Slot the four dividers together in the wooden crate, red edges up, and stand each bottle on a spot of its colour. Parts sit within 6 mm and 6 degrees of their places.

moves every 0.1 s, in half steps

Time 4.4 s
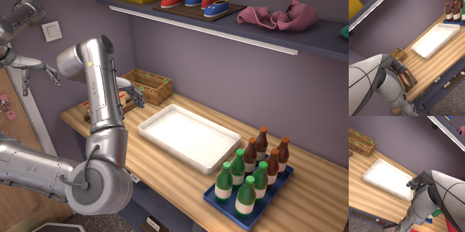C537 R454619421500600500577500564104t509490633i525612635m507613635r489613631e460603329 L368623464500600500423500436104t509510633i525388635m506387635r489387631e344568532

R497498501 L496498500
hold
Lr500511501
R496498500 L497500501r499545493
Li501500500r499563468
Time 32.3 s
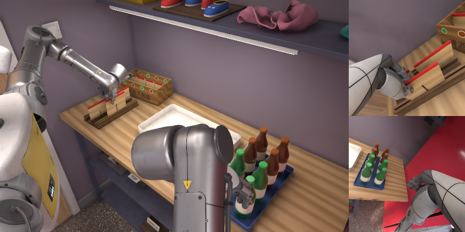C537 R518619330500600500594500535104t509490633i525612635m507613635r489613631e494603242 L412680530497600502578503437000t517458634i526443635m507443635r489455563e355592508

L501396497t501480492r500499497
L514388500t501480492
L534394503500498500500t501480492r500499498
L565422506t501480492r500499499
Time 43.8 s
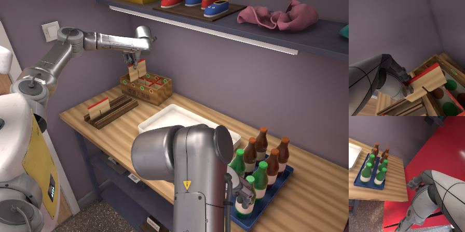C537 R518619330500600500594500535104t509490633i525612635m507613635r489613631e494603242 L440655579497600502581504442000t517459634i526444636m507443635r489454560e386595512

L552506551t502479491
L537506536504498499500t502479491
L517502518t501479492
Lt501479492
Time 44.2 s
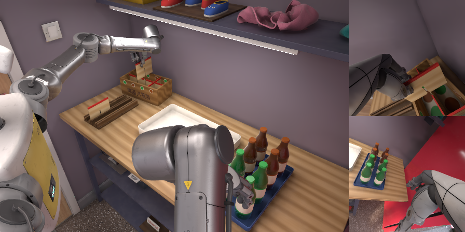C537 R518619330500600500594500535104t509490633i525612635m507613635r489613631e494603241 L447657586497600503582504443000t517459634i526444636m507443635r489454560e401601510

Lt501479492
Lt501479492
Lt501479492
Lt501479492
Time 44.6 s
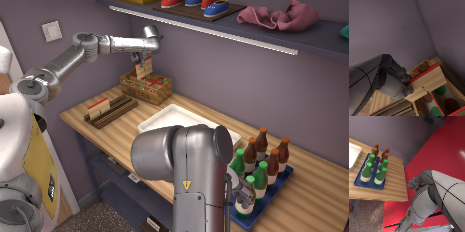C537 R518619330500600500594500535104t509490633i525612635m507613635r489613631e494603241 L447657586497600504582505443000t517459634i526444636m507444635r489454560e401601510

Lt501479492
Lt501479492
L498498497502500499500t501479492
L497502495506496498500t501479492
L497506492512494497500t501479492
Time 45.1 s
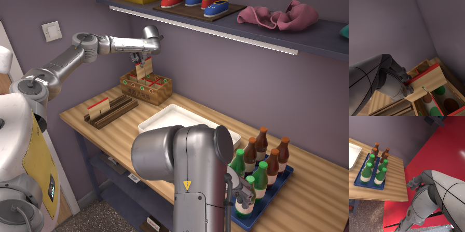C537 R518619330500600500594500535104t509490633i525612635m507613635r489613631e494603241 L447657586497600506582505444000t517459634i526444636m507444635r489454560e401601511

L497510492514492495500t501479492
L497510492511494495500t501479492
L497514495508496497500t501479492
L497516495t501479492
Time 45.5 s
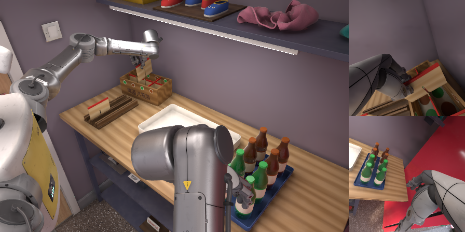C537 R518619330500600500594500535104t509490633i525612635m507613635r489613631e494603242 L447660586500599514585508448000t517459634i526444636m507444635r489454560e397601511

L493512490t501479492
L491504484497500499500t501479492i496511495
L494502492494500502500t501479492
L501504504490500507500t501479492
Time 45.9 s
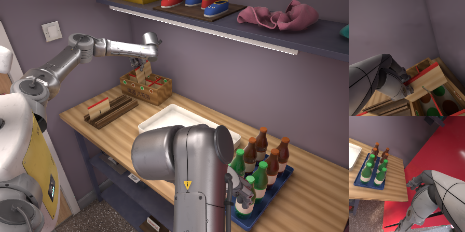C537 R518619330500600500594500535104t509490633i525612635m507613635r489613631e494603242 L446662584500599513585507448000t517459634i526444636m507444635r489454560e396602511

L507510510485500510500t501479492
L510514510485500510500t501479492m499508496
L506524505492500506500t501479492
L500536500t501479492
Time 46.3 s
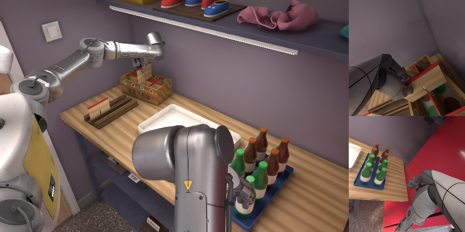C537 R519619330500600500594500535104t509490633i525612635m507613635r489613631e494603242 L448666586493600503585507447000t517459634i525444636m508444635r489454560e407607509

L495546496t501479492
L497556495503500498500t501479492
L498562497505500497500t501479492
L498562497t501479492e511530495
